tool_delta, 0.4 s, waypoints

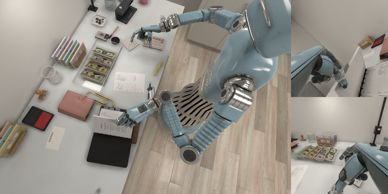R 48 831 667, -20 79 -59, -95 0 32, 73, tips 17 22 126, 16 155 128, 7 69 82, -10 63 72, -21 61 63. L -36 772 125, -30 90 -31, 82 42 40, 21, tips 17 -57 128, 16 -120 127, 6 -70 81, -9 -63 72, -20 -60 62. Camera 1700, 9 94 32, 100 -9 0

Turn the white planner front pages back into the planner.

R500500500500500500499t499501500i501500500m500500500r500500500l501501500 L547548533502500514499t499500499i500500500m500501500r500500500l501500500
